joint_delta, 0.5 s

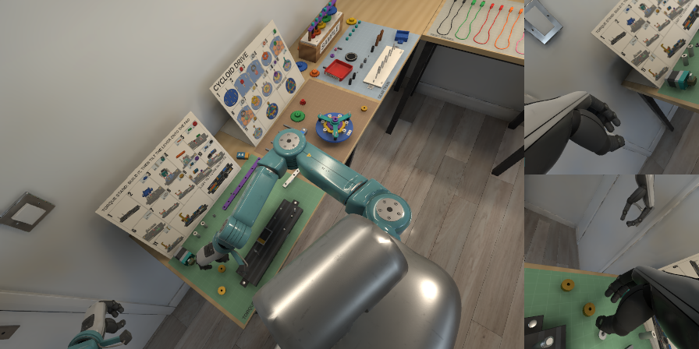R joints 100 19 -93 114 55 -65 58, 458 56 60, 0 0 -100, 70 71 0, 36, tips 15 21 124, 24 72 126, 6 72 126. L joints 125 66 -108 104 86 -56 23, 571 318 143, -1 0 -100, -95 30 1, 16, tips 15 -31 125, 24 -63 126, 7 -63 126. Torso joints 208. Base. Camera 156 47 916, 36 -33 -87, -83 -55 -13

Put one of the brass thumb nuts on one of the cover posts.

R463479478492451502524499t500500500i500500500m500500500 Lt500501500i500500500m500500500 B500500500
